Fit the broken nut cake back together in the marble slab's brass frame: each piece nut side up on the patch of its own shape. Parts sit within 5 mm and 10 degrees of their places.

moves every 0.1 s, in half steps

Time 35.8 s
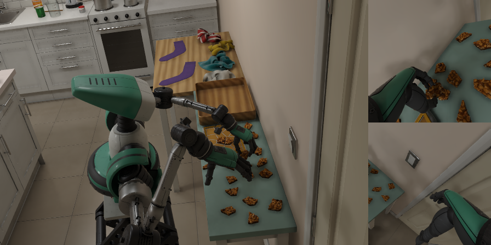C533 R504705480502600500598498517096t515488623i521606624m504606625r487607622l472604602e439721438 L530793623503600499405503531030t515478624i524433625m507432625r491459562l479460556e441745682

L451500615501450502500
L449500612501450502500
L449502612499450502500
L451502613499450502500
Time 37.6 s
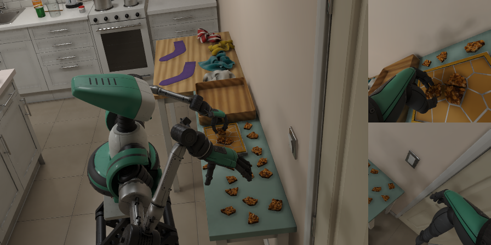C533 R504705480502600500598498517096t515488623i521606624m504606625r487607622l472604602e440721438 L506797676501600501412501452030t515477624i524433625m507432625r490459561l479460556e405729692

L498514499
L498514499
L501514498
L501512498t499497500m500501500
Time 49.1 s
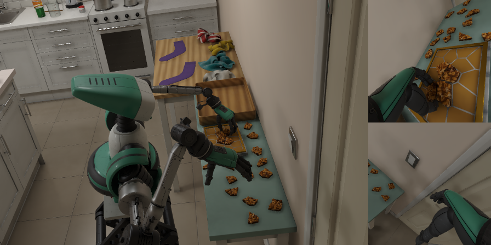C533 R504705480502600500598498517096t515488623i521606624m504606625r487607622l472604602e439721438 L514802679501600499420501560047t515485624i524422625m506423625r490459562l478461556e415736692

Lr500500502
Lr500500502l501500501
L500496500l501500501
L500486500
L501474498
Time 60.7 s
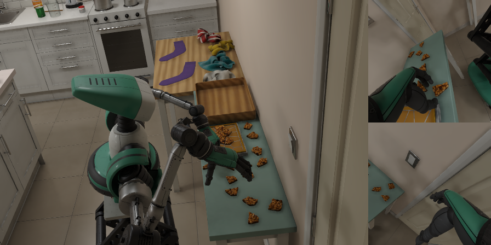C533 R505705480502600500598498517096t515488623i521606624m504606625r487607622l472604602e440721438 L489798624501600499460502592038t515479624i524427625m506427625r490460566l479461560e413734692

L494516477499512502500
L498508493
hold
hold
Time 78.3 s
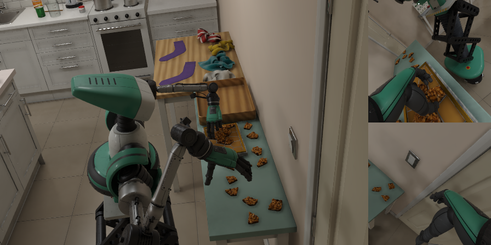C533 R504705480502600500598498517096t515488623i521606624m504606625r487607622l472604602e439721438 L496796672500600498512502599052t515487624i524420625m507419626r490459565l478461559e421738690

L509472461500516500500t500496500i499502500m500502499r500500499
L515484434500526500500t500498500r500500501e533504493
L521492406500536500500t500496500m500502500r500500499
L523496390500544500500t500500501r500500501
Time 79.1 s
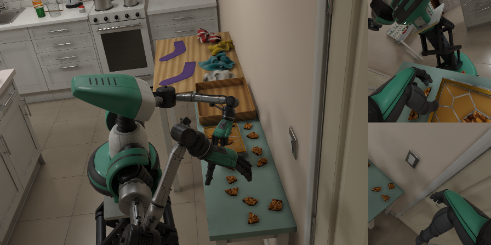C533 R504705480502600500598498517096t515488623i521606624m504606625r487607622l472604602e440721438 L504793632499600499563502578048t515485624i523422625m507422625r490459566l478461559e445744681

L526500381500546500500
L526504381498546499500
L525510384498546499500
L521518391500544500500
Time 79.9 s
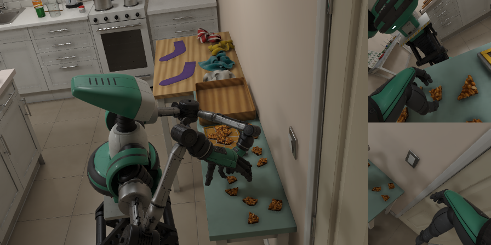C533 R504705480502600500598498517096t515488623i521606624m504606625r487607622l472604602e439721438 L512800595498600499593502537048t515485624i523422625m507422625r490459566l478461559e471748650

L502508494
hold
hold
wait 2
L499508502
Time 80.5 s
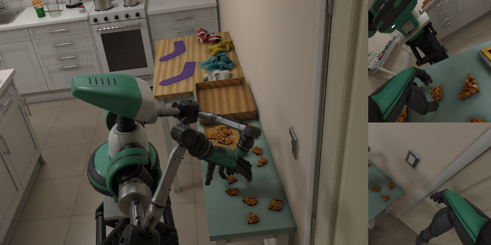C533 R504705480502600500598498517096t515488623i521606624m504606625r487607622l472604602e439721438 L512800594498600499593502537048t515485624i523422625m507422625r490459566l478461559e472748649

L501516502
L501522502
L500522500t500497500i500502500m500503500
L500518500t500495500i500505500m500505500
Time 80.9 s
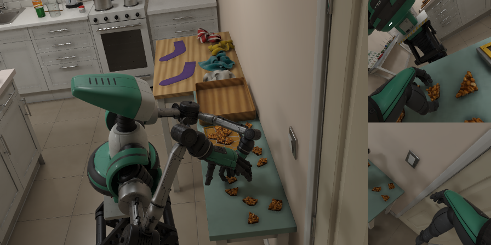C533 R504705480502600500598498517096t515488623i521606624m504606625r487607622l472604602e439721438 L512804595498600499593502537047t515484624i523422625m507422625r490459566l478461559e471750648

L500512500m500505500
L500506500t500496500i500504500m500505500
Lt500496500i500504500m500505500
Lt500496500i501504500m500505500
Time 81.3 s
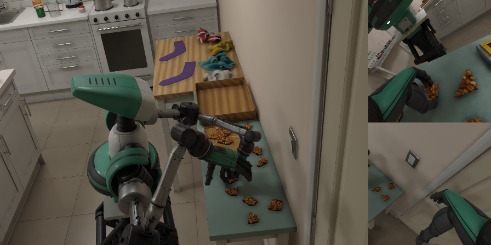C533 R504705480502600500598498517096t515488623i521606624m504606625r487607622l472604602e439721438 L512806595498600499593502537037t515479624i523428625m507428625r490459566l478461559e471750648

Lt500501500i501504500m499500500
Li500504501
Li500504500
Li500505500
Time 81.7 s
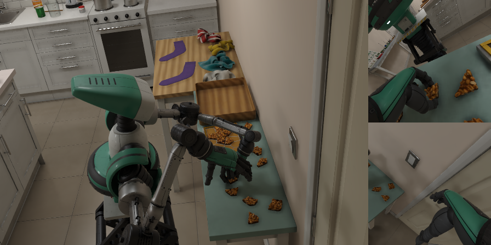C533 R504705480502600500598498517096t515488623i521606624m504606625r487607622l472604602e439721438 L512806595498600499593502537036t515481625i524432626m506428626r490459566l478461559e471750648

Lt500496499i500502499m501502499
L500496500t500494499r500500498l501500499
L500480500r500500497l501500498
L499460502i499502500
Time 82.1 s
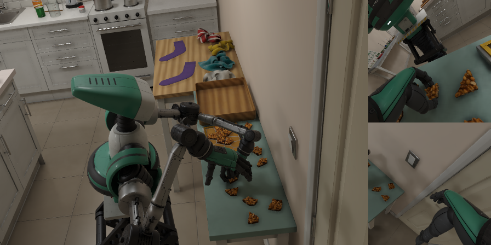C533 R504705480502600500598498517096t515488623i521606624m504606625r487607622l472604602e439721438 L513805595498600499593502537033t515479624i524433625m507429625r490459564l479461558e471750648

L500448506m500502500r500500497l500500498
L501446517502494501500t501497500e502466521
L505456539500484500500e493462540
L508472567500474500500e478474554
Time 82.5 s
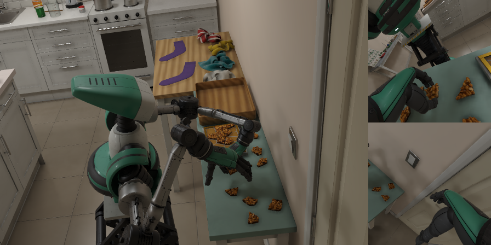C533 R504705480502600500598498517096t515488623i521606624m504606625r487607622l472604602e439721438 L513794599499600499591501542033t515479624i523433626m507430625r490460562l479461556e471744653

L510488595499464502500e463488562
L514496612499456502500e454494566
L516500619500454500500e451494563
L515500621500454500500t500496499i500503499e453494555
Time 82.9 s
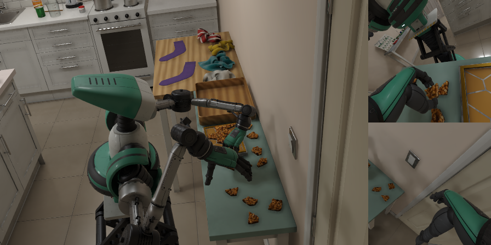C533 R504705480502600500598498517096t515488623i521606624m504606625r487607622l472604602e439721438 L516793620499600499575502566032t515479624i523433626m507430625r490460562l479461556e462742666

L517500621500454500500e455492548
L515500621500452500500
L516500619500452500500
L516500619502454501500
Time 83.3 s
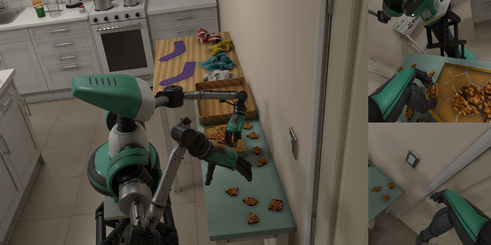C533 R504705480502600500598498517096t515488623i521606624m504606625r487607622l472604602e439721438 L519793646499600498548502588031t515478624i524434625m507430625r490460562l479461556e454741675

L515506616502456501500
L515510608501458498500
L512512589501466498500m499502500
L508512567502474501500e500492500
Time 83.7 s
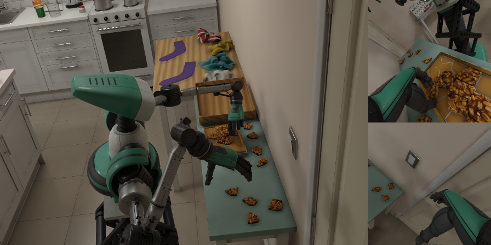C533 R504705480502600500598498517096t515488623i521606624m504606625r487607622l472604602e439721438 L522795668500600498520502598031t515478624i524434625m507430625r490460562l479461556e451740677

L505510541502484501500
L505506520502492499500
L500504506
hold
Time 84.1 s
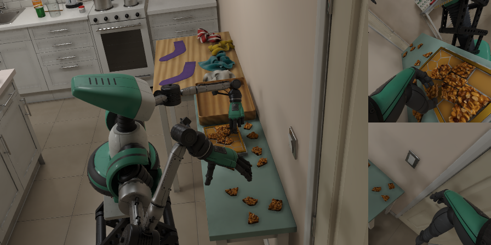C533 R504705480502600500598498517096t515488623i521606624m504606625r487607622l472604602e439721438 L523796674500600498512502599031t515478624i524434625m506431625r490460562l479461556e451740677

L500498500500500500500
hold
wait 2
L498506499
L497510497
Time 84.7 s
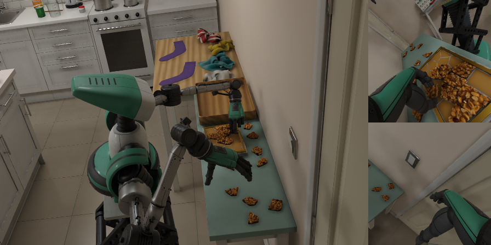C533 R504705480502600500598498517096t515488623i521606624m504606625r487607622l472604602e439721438 L523797674500600498512502599031t515478624i524434625m506431625r490460562l479461556e451740677

L497514497
L500514500
L501514502
L501512502t500498500i500502500
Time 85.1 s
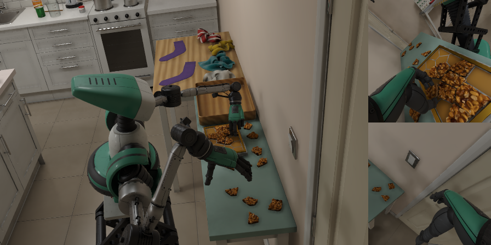C533 R504705480502600500598498517096t515488623i521606624m504606625r487607622l472604602e439721438 L523800674500600498512502599031t515478624i524434625m506431625r490460562l479461556e452741677

L499508502t500499500i500501500m500501500
L499504502t500501500i500499500m500499500
L499502502t500501500i500498500m500498500
Lt500502500i500497500m500497500
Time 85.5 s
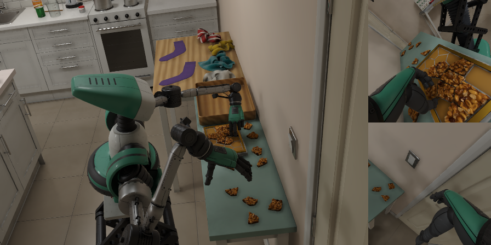C533 R504705480502600500598498517096t515488623i521606624m504606625r487607622l472604602e439721438 L523801674500600498512502599034t515479624i524432625m506430625r490460562l479461556e452741676

Lt500503500i500497500m500497500
Lt500505500i500494500m500494500r500500501
Lt500503500i500493500r500500502l500500502
Lt500501500
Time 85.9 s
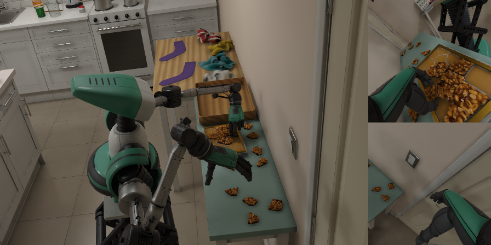C533 R504705480502600500598498517096t515488623i521606624m504606625r487607622l472604602e439721438 L523801674500600498512502599043t515483624i524427625m506424625r490460563l478461557e452742676

Lr500500502
Lr500500502l500500502
L500498500r500500502
L500488500l501500501
L500474500
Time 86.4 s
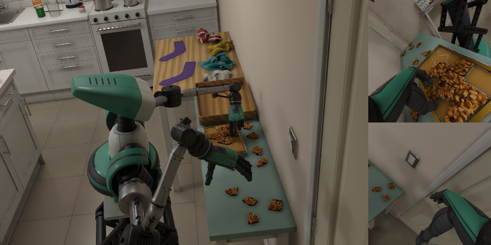C533 R504705480502600500598498517096t515488623i521606624m504606625r487607622l472604602e439721438 L523800674500600498512502599045t515483624i524424625m506423625r490460566l479461559e452741676

L498466493
L494464484500504500500i500501500
L491472460500512500500t500496500i500502500m500502500r500500499l500500499
L486484432500518500500t500498500i500501500r500500501l500501500
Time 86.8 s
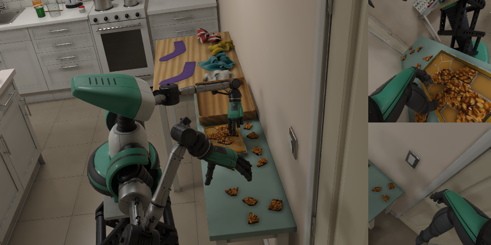C533 R504705480502600500598498517096t515488623i521606624m504606625r487607622l472604602e439721438 L522793668500600499518501598042t515481624i524425625m506424625r490460565l479461559e450739679

L479494405499524502500t500496500i500502500r500500499l500500499e487500509
L476498387498528501500t500501500i500499500r500500501l500500501
L474500378498532499500t500501500
L475502376498532499500i500499500
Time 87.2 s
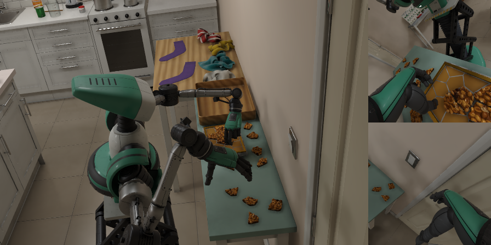C533 R504705480502600500598498517096t515488623i521606624m504606625r487607622l472604602e440721438 L517793645500600499538501593041t515481624i524425625m506425625r490460566l479461560e448741679

L474510380500530500500
L476520387499528502500e527512477
L481526407498524501500
L486526432498518499500
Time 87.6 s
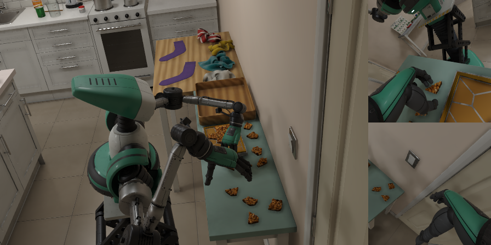C533 R504705480502600500598498517096t515488623i521606624m504606625r487607622l472604602e440721438 L512797623499600499555502584042t515481624i524425625m506425625r490460566l478461560e453743675

L491524460500512500500
L493516479
L498508493
hold
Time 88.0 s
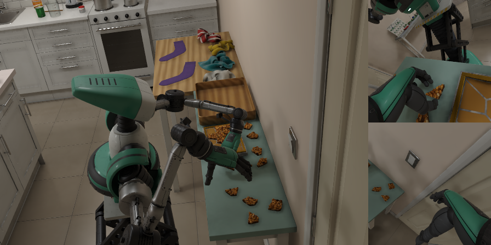C533 R504705480502600500598498517096t515488623i521606624m504606625r487607622l472604602e440721438 L511800619499600499558501582042t515481624i524425625m506425625r490460566l478461560e455746673

hold
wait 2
L500506500
L499516502
L499522502
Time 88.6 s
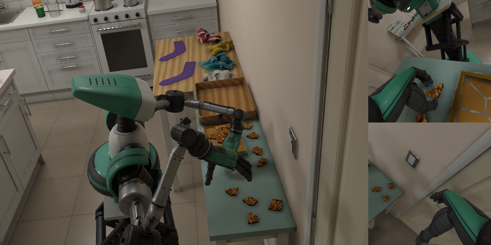C533 R504705480502600500598498517096t515488623i521606624m504606625r487607622l472604602e440721438 L511803619499600499558502582042t515481624i524425625m506425625r490460566l478461560e455746672

L502522501t500498500i500503500m500503500
L502518501t500495500i500505500m500505500
L500512500i500505500m500505500
Lt500496500i500505500m500505500
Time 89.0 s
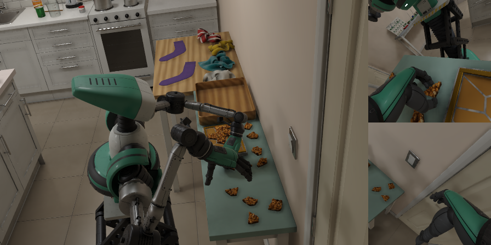C533 R504705480502600500598498517096t515488623i521606624m504606625r487607622l472604602e440721438 L511806619499600499558502582033t515477624i524430625m506430625r490460566l478461560e455748672

Lt500497500i500505500m500505500
L500500500t500497500i500505500m500505500
Lt500501500i500506500m501500500
Lt500497499i499502499m500502499r500500499l500500499
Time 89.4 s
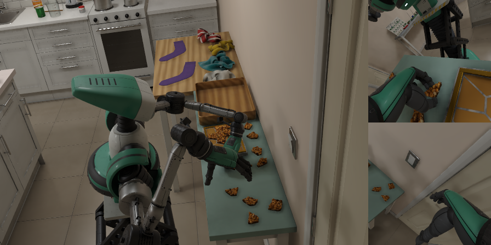C533 R504705480502600500598498517096t515488623i521606624m504606625r487607622l472604602e440721438 L511806619499600499558502582030t515478624i524434626m506433626r490460566l478461560e455748672

Lt500496499i499500499r500500497l500500498
Lt501494499i500501499m500503499l501500497
Lr500500497
L500496500i500502500l501499498
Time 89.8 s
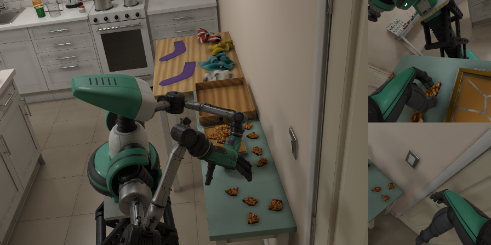C533 R504705480502600500598498517096t515488623i521606624m504606625r487607622l472604602e440721438 L511806619499600499558502582028t515476624i524434625m506433625r490460563l479461557e455748672

L500480500
L498460501500502500500
L496446505500504500500
L493444510500510500500
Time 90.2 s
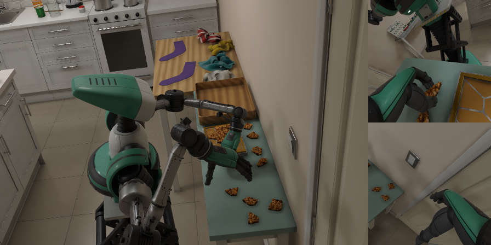C533 R504705480502600500598498517096t515488623i521606624m504606625r487607622l472604602e440721438 L511798620499600499559501580027t515476624i524434625m506434625r490460562l479460556e455746673

L485458525500524500500e500476508
L473476542500540500500
L464490560500554500500
L458498573500564500500t499497500r500499499
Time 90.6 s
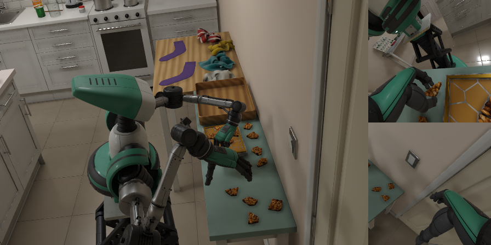C533 R504705480502600500598498517096t515488623i521606624m504606625r487607622l472604602e440721438 L505793630499600499581501558027t515475624i524434625m506434625r490460562l479460556e454742675

L456504575500568500500e487472517
L457508571502566501500e486456519
L465510559502556501500e489458516
L472512546501542502500e490472512
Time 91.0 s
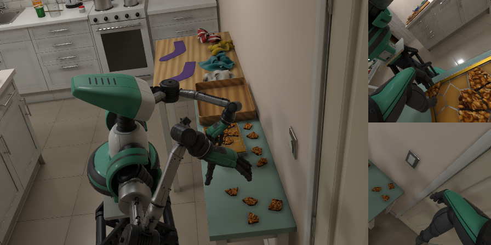C533 R504705480502600500598498517096t515488623i521606624m504606625r487607622l472604602e439721438 L497795644499600499598501519027t515476624i524434625m506434625r490459562l479460556e450735679

L484510529501526502500e494486507
L492506514502514501500
hold
hold
L500500500
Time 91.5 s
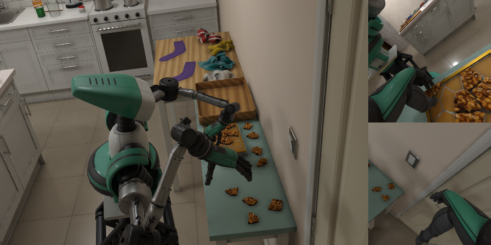C533 R504705480502600500598498517096t515488623i521606624m504606625r487607622l472604602e439721438 L495796646498600500600502510027t515476624i524434625m506434625r490459562l479460556e449733680

hold
hold
L501506502
L503510503
L501514502
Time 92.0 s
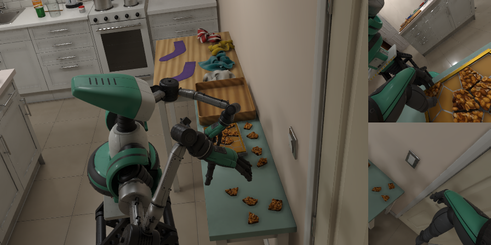C533 R504705480502600500598498517096t515488623i521606624m504606625r487607622l472604602e439721438 L496797647498600500600502510027t515476624i524434625m506434625r490459562l479460556e450734680

L500514500
L499510498
L499504498
L499502498t500499500i500501500m500501500
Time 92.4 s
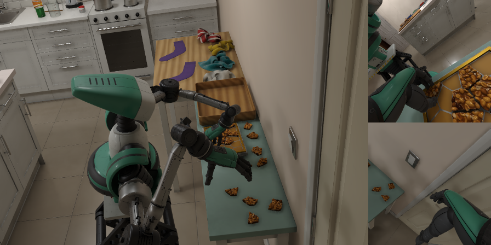C533 R504705480502600500598498517096t515488623i521606624m504606625r487607622l472604602e439721438 L496799647498600500600502510027t515476624i524434625m506434625r490459562l479460556e450735679

L499502498t500501500i500499500m500499500
L499502498t500502500i500498500m500498500
Lt500502500i500497500m500498500
Lt500503500i500497500m500497500
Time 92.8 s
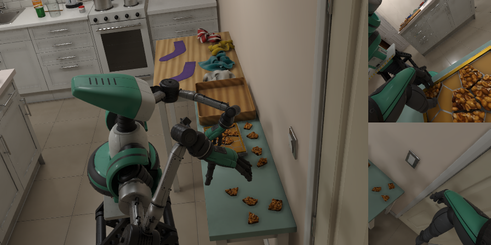C533 R504705480502600500598498517096t515488623i521606624m504606625r487607622l472604602e439721438 L496800646498600500600502510031t515478624i524432625m506432625r490459562l479460556e450735679

Lt500504500i500494500m500494500r500500501l500500501
Lt500503500r500500502l500500502
Ll500501503
Lr500500502
Lr500500502
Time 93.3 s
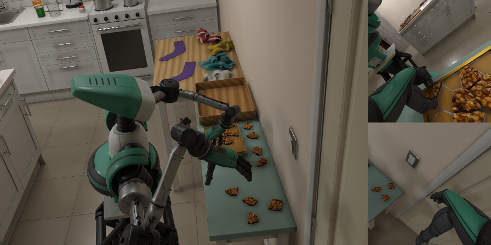C533 R504705480502600500598498517096t515488623i521606624m504606625r487607622l472604602e439721438 L496800646498600500600502510040t514481624i524426625m506426625r490459564l479461559e450735679

L500498500
L500490500r500501501l500500501
L500480500r500501501
L501472496498498499500
